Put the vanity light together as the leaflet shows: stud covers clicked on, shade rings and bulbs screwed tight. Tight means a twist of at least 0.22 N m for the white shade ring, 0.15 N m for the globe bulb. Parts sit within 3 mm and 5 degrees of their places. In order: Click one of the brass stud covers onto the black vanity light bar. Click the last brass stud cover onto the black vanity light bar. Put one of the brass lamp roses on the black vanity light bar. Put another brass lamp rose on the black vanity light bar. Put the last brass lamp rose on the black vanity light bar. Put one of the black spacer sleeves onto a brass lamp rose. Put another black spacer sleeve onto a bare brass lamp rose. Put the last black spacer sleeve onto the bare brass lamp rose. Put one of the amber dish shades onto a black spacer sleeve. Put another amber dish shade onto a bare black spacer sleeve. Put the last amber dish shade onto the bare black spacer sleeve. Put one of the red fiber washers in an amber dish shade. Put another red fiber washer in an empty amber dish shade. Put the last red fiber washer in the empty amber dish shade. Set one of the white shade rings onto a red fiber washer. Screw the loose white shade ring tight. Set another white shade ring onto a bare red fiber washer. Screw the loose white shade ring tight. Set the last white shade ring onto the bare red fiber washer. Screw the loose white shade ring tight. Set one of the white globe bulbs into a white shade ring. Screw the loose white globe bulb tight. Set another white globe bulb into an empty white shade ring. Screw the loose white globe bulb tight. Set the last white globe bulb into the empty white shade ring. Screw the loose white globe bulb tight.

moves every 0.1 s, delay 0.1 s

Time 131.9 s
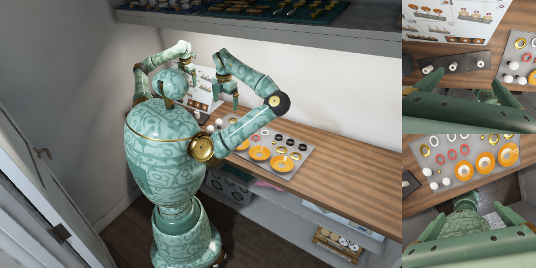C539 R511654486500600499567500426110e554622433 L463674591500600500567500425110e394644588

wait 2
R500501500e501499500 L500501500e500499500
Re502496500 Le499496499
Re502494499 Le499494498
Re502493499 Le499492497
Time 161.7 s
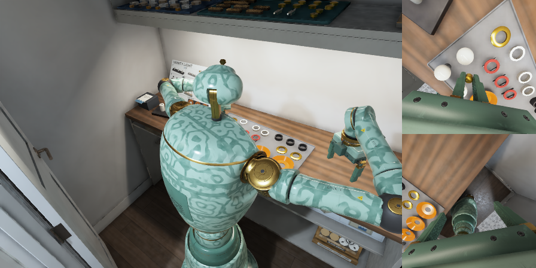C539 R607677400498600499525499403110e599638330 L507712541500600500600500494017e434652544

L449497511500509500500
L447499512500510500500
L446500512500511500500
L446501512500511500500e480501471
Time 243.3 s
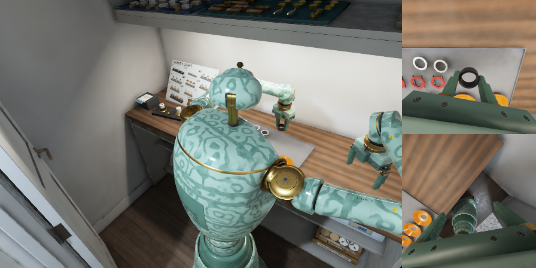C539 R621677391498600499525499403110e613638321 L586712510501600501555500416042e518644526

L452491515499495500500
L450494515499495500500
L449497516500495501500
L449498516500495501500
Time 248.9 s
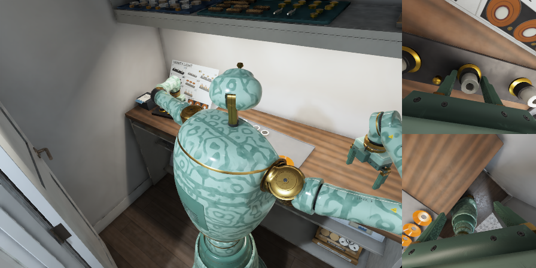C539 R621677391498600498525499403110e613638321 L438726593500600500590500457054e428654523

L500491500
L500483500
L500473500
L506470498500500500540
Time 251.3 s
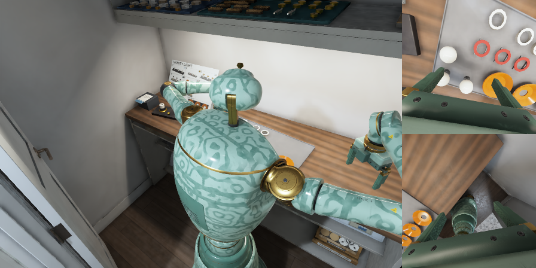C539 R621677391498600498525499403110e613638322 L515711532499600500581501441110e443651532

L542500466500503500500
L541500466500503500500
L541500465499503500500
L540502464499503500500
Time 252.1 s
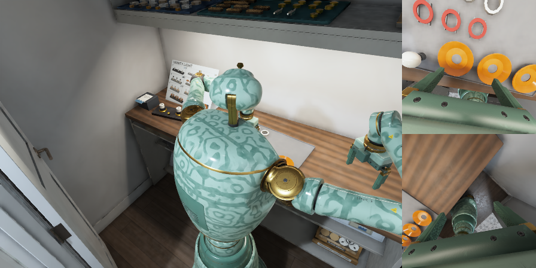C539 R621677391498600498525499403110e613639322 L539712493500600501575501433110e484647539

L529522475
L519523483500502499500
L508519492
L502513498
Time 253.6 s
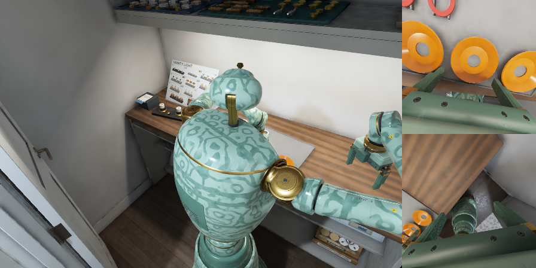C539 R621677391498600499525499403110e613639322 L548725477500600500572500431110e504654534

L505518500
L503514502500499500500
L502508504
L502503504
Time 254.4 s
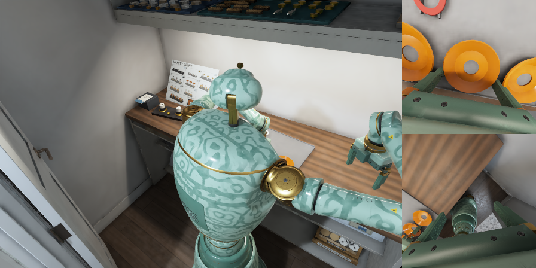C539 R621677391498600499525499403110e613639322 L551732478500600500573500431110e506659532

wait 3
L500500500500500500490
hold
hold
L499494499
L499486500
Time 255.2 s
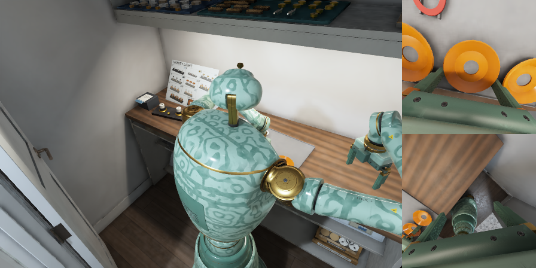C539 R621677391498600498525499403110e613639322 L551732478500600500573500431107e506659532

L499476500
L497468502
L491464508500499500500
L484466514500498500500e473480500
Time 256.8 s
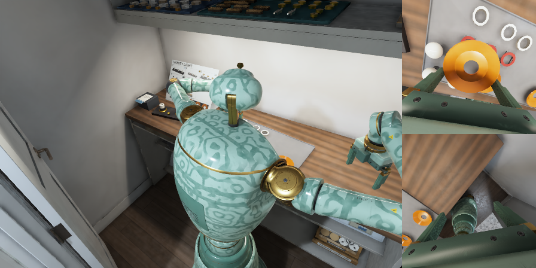C539 R621677391498600499525499403110e613639321 L520707530501600500580499440107e448649534

L450501523500497501500
L450500521500497501500
L449500520501497500500
L448500519501497500500
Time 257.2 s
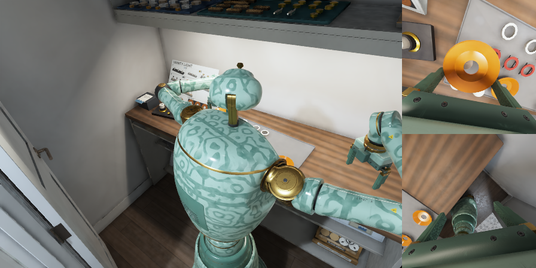C539 R621677391498600499525499403110e613639321 L503708547500600499583499444107e434651527

L448500517500497501500
L448500516500497501500
L447501515501497500500e489505483
L448502514501497500500e491505485
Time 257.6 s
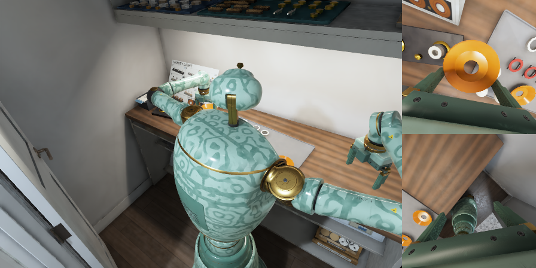C539 R621677391498600499525499403110e613639321 L484708561500600499585499447107e425652520

L453504512e494503490
L460506511500498501500e496502494
L475509507
L489510503501499501500
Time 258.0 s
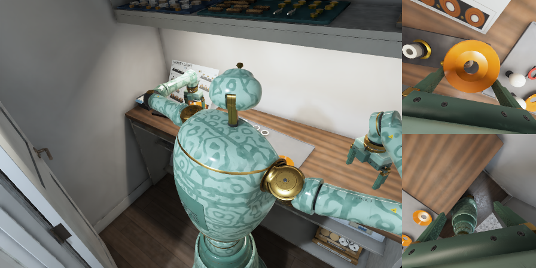C539 R621677391498600499525499403110e613639321 L467710572500600499587499450107e421653517

L496508501
L499504500
hold
hold
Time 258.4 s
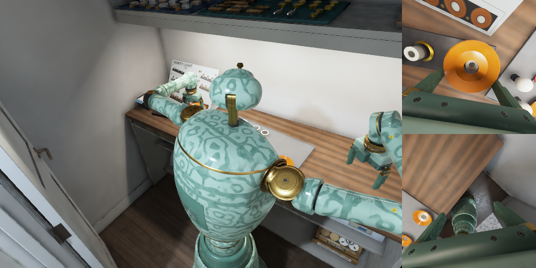C539 R621677391498600499525499403110e613639321 L466713573500600500587500450107e420654516

L500500500
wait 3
L501503499
L501507499
L500510500
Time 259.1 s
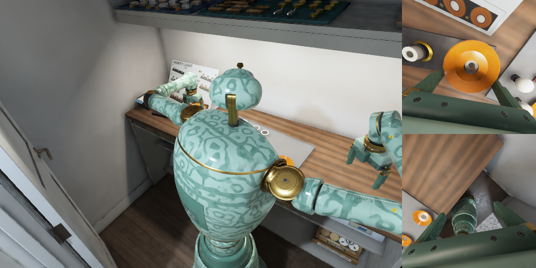C539 R621677391498600498525499403110e613639322 L466714573500600500587500450107e420654516

L500512500
L500513500
L500511500
L500507499
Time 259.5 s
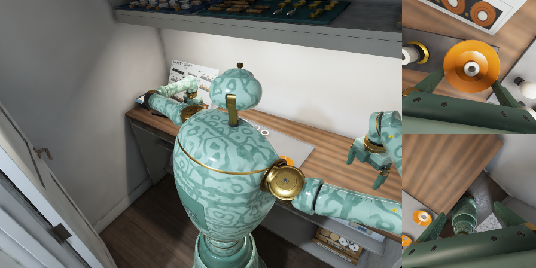C539 R621677391498600498525499403110e613639322 L466719573500600500587500450107e421654517

L500503499
L500501500
L500500500
hold
hold
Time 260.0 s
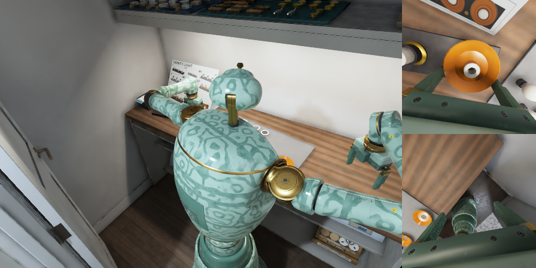C539 R621677391498600498525499403110e613639322 L466721573500600500587500450107e421654517

L500500499500500500510
hold
L500499498
L499499497
L499496496
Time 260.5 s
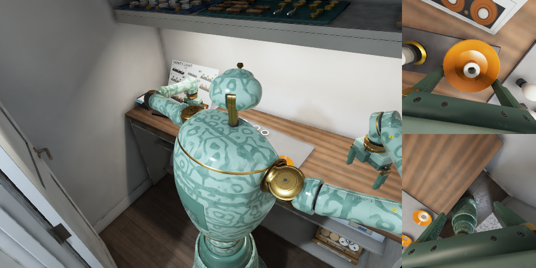C539 R621677391498600498525499403110e613639322 L466721573500600500587500450110e421654517

L499490497
L503484499
L510480498499501500500
L522481497499503500500
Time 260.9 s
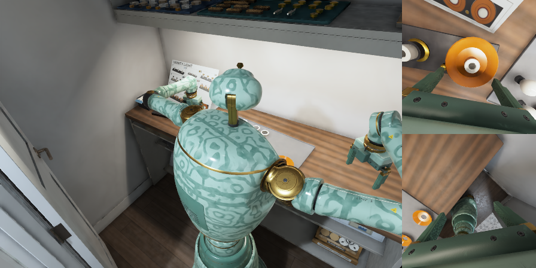C539 R621677391498600498525499403110e613639322 L466717572500600501587500450110e420654516

L536486495500504500500
L546492494500505500500
L551496493500505500500
L553499492499505500500
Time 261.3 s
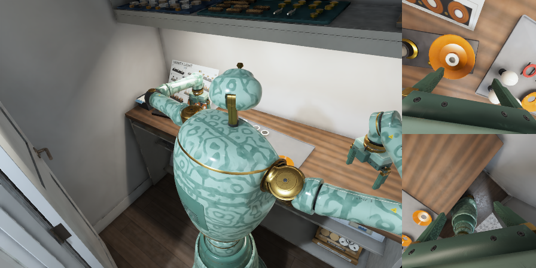C539 R621677391498600498525499403110e613639322 L479711565500600500584500446110e423652519

L554499492500506500500
L554499491500506500500
L553499490500506499500
L552499488500506499500e524497528
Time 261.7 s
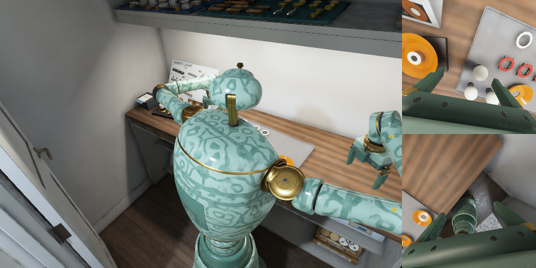C539 R621677391498600498525499403110e613639322 L500711554499600501579501439110e433651526

L552499486500507500500e526494528
L551498484500507500500e529493527
L550499481500506500500
L550500479500506500500
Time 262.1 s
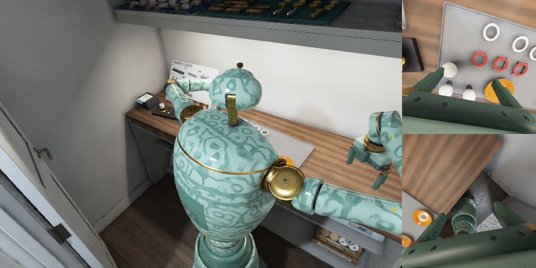C539 R621677391498600498525499403110e613638322 L519711541500600501573501432110e447649534

L548500477500507499500
L548499474500507499500
L546499472500507500500
L544499470500507500500
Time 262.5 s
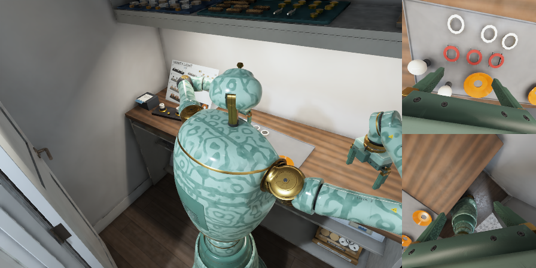C539 R621677391498600498525499403110e613638322 L536711525500600500566500425110e465648538

L543499468500507500500
L542500466500507499500
L540500465500506499500
L539500463500506500500
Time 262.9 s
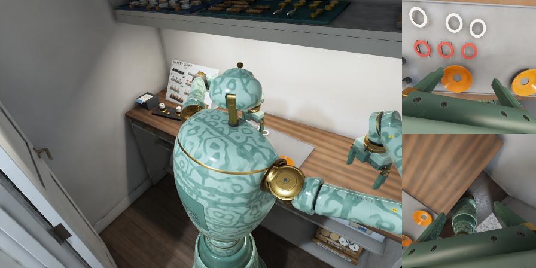C539 R621677391498600498525499403110e613638322 L550711505500600501558501419110e486646538

L538499461500506500500
L536500459500506499500
L535501459500506499500
L535504460500506500500
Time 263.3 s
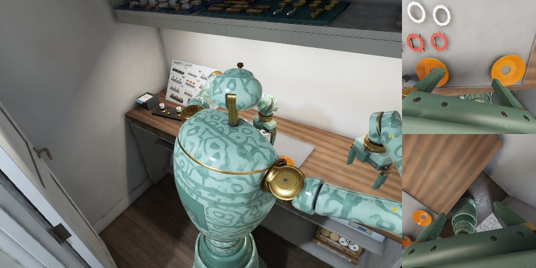C539 R621677391498600498525499403110e613638322 L560711484500600501551501414110e507644532

L535509460500506500500
L531515464499505499500
L525522472499504499500
L516523482500503499500
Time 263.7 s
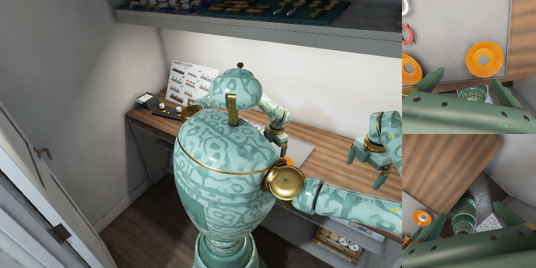C539 R621677390498600498525499403110e613638322 L568715463499600501543501410110e526645520

L507520492500502499500
L502513498
L500507500
L500503500
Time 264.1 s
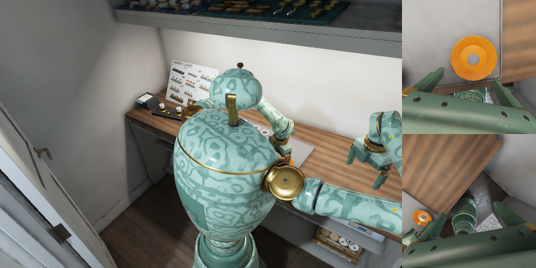C539 R621677391498600498525499403110e613638322 L570723457500600500540500408110e531651516

hold
hold
hold
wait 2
L501503500
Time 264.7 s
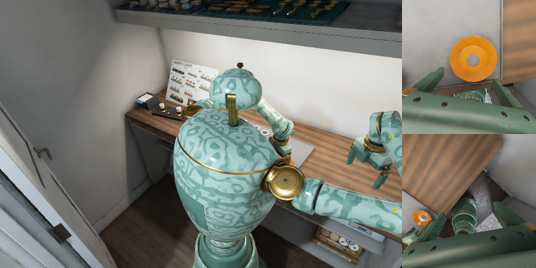C539 R621677391498600499525499403110e613638321 L570724457500600500540500408110e531652516

L502508500
L503515499
L503518500
L503515502
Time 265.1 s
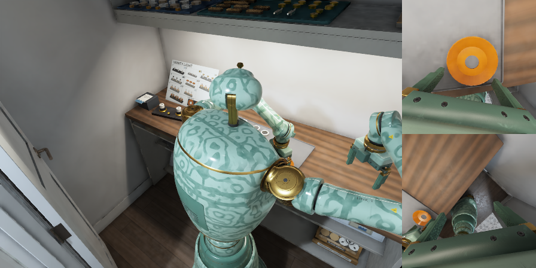C539 R621677391498600499525499403110e613638321 L571729456500600500540500408110e532654515

L504507503
L503502502
L502500502
hold
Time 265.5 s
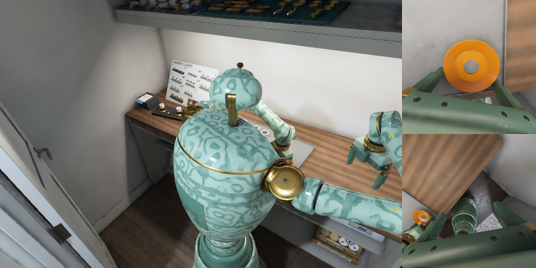C539 R621677391498600499525499403110e613638321 L573732457500600500540500408110e532658514

hold
L499500499500499500490
hold
L500499500500500500492
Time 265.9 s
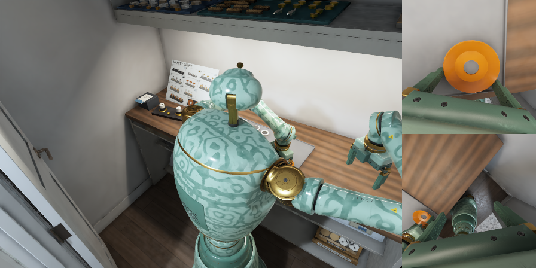C539 R621677391498600499525499403110e613638321 L573732457500600500541500409108e532658514

L500499500500500500490
hold
hold
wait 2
L500494500
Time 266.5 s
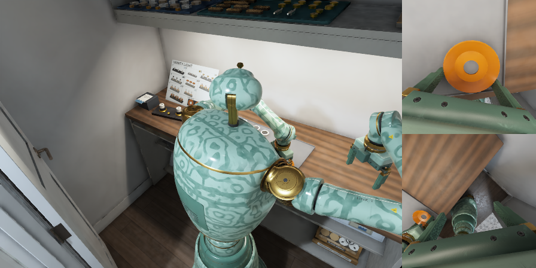C539 R621677391498600499525499403110e613638321 L573732457500600500541500409108e532658514

L499487500
L498476501500499500500
L496468503500498500500
L491464508500497500500
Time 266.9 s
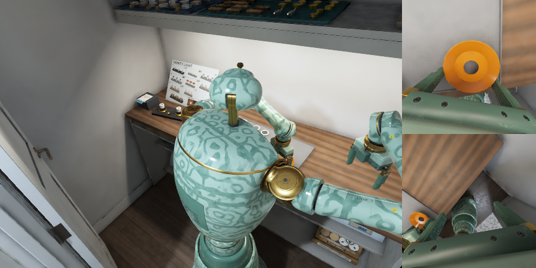C539 R621677391498600499525499403110e613638321 L573725457500600500542500409108e532653515

L485464513500496500500e480476508
L479469520500496501500
L474474526500496501500
L470481530500495501500
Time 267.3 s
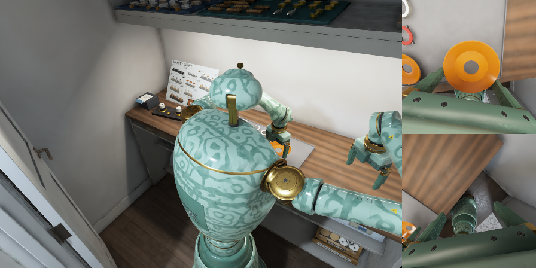C539 R621677391498600499525499403110e613639322 L569711466500600500547500411108e525643521

L466487533500495500500
L463493536499495500500
L462496537499495501500
L462499537500494501500
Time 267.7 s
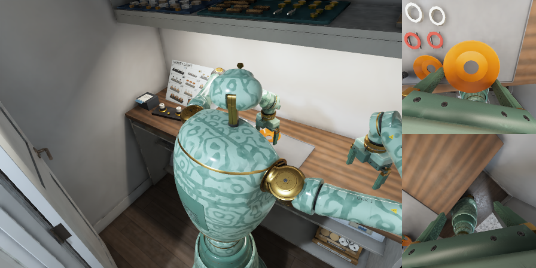C539 R621677391498600499525499403110e613639321 L560706485501600499553499415108e508639531

L462500537500494501500e452507498
L460500537500494500500e451511495
L460500537500494500500e453509492
L459501537500494500500
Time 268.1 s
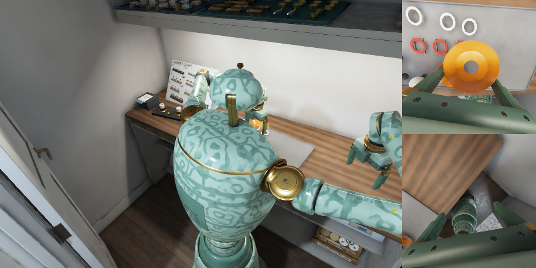C539 R621677391498600499525499403110e613639321 L550705506501600499560499420108e487642538

L460500536501494501500
L459500535501494501500
L459500534500494500500
L458500535500494500500
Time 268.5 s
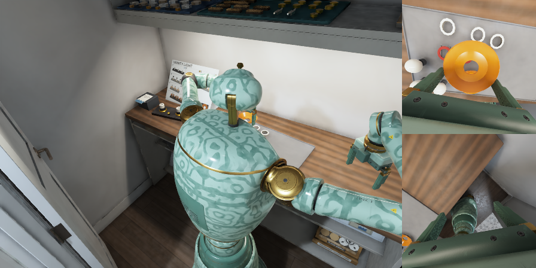C539 R621677391498600499525499403110e613639321 L539705526500600500567500426108e469645539

L458500534500494500500
L459500534500495500500
L459500534501495501500
L459500534501495501500
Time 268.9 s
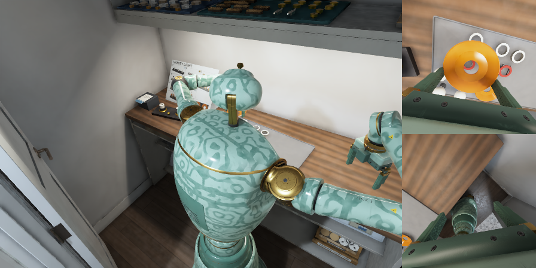C539 R621677391498600499525499403110e613639321 L527706546500600499573499431108e455648536

L459499533501495500500
L462499530501496500500
L467500526501496500500
L477500518
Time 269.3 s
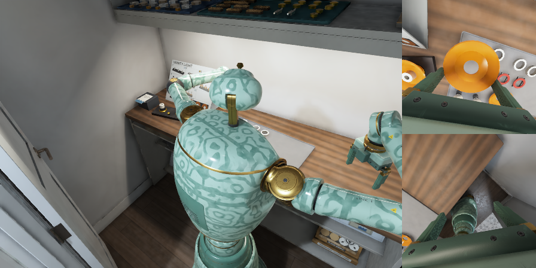C539 R621677391498600499525499403110e613639321 L515706564500600500577499436108e449649534

L486499511
L494499505
hold
hold
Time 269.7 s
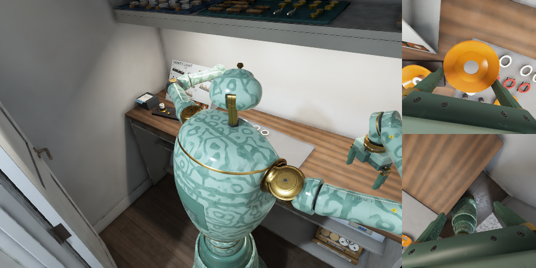C539 R621677391498600499525499403110e613639322 L512706570500600500578500437108e448649534

L500500500500499500500
hold
L500499499 B500502504
L500499499 B501509516
B503520533
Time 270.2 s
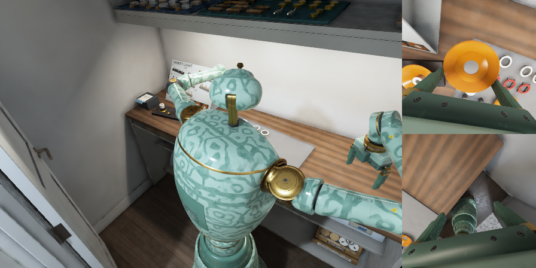C539 R621677391498600499526499403110e613639322 L511706570500600500579500438108e447649534

B504529549
B504535560
B504539566
B503540566
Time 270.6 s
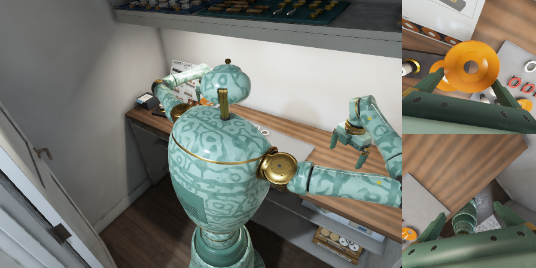C539 R615677418498600498538499408110e617639348 L482706581500600500586500449108e424649536

B503536560
B503530550
B503521535
B502510517
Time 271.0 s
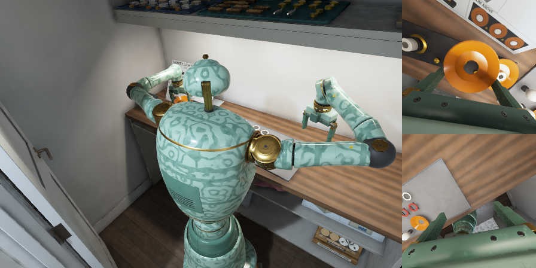C539 R601676451499600498554499416110e616639382 L442706588501600500594499465108e393649534

hold
hold
hold
hold
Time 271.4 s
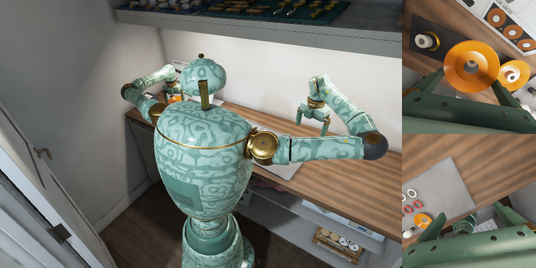C539 R599677456499600498556499417110e615639388 L436705588500600500595500468108e388649533

hold
hold
L502505499
L502512500
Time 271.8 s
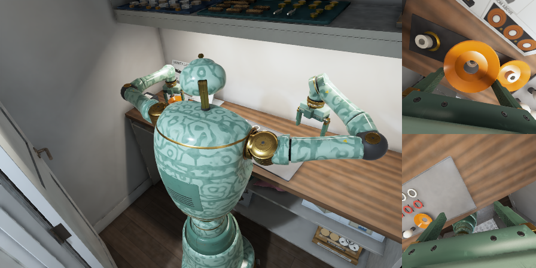C539 R599677456499600498556499417110e615639388 L436706588500600500595500468108e388649533

L502515500
L501514500
L501510500
L500505500
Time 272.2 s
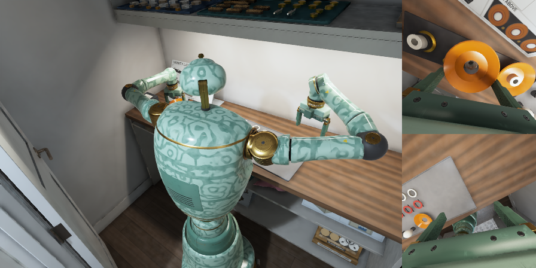C539 R599677456499600498556499417110e615639388 L437711588500600500595500468108e389651533

hold
hold
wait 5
L499500500
hold
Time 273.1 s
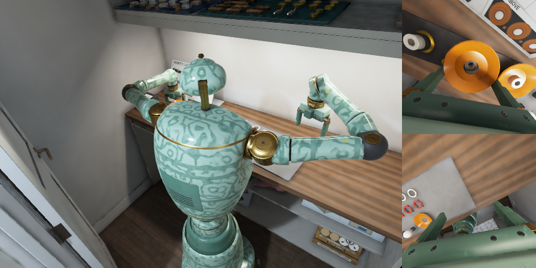C539 R599677456499600498556499417110e615639388 L437713588500600500595500468108e389651534

hold
hold
L500503499
L500507499
L500511499
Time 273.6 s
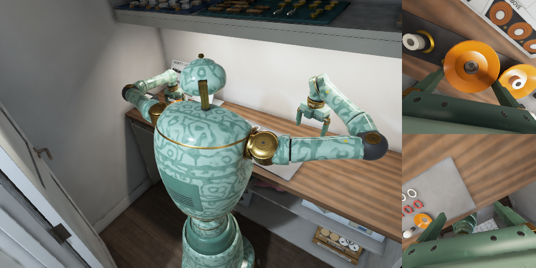C539 R599677456499600498556499417110e615639388 L437714588500600500595500468108e389651534

L500512500
L499512500
L500511500500499500500
L500507500
